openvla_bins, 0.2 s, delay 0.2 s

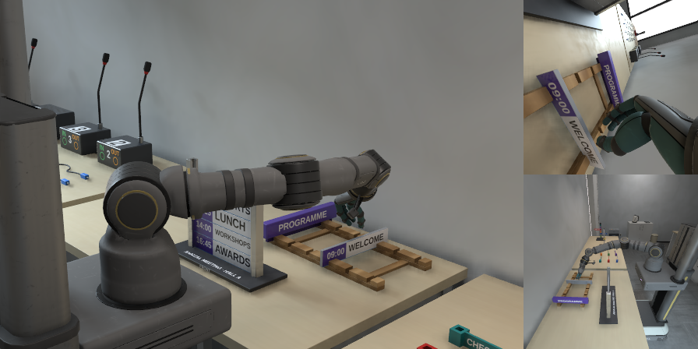R 214 109 1691, 35 74 57, -64 -26 73, 18, tips 13 24 104, 20 55 105, 5 55 105. Base. Camera 698, 1 -95 -30

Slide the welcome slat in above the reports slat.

128 147 134 126 130 128 42 127 131 128 128 126 128 128 125 128 128 128 128
